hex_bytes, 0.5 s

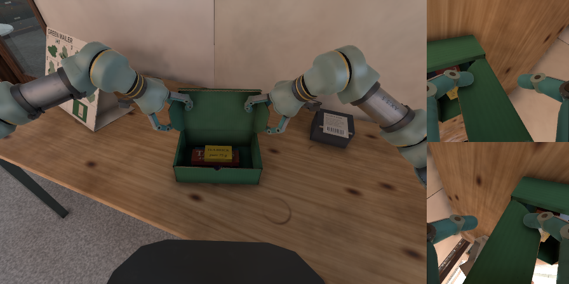R 138 364 487, -43 78 46, -53 19 -82, 66, tips 0 -39 140, 39 25 142, -33 19 139. L -108 361 493, 46 77 44, -50 -19 85, 64, tips 0 38 140, 38 -24 142, -33 -19 139. Base. Head 2 45. Camera 522, 0 71 71, 100 0 0

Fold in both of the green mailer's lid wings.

8647E677C6A97C81FC9348008008007BC7C17DE80080080086A82177E9667D6E059358008008007C38437E4800800800800800800800800
